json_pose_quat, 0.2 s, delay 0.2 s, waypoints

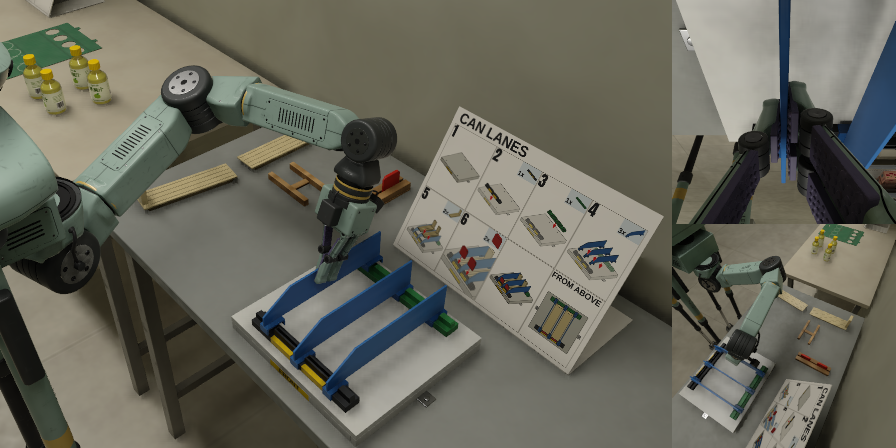R 570 -279 106, -38 0 -92, 0 -100 0, 3. Base. Camera -15 -959 966, 51 57 -64, 75 -66 1
{"arm": {"position": [0.570, -0.279, 0.106], "rotation": [0.001, -0.981, 0.000, 0.196], "gripper": 0.003}, "base": [0.000, 0.000, 0.000]}

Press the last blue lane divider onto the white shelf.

{"arm": {"position": [0.570, -0.279, 0.097], "rotation": [0.004, -0.980, -0.001, 0.198], "gripper": 0.000}}
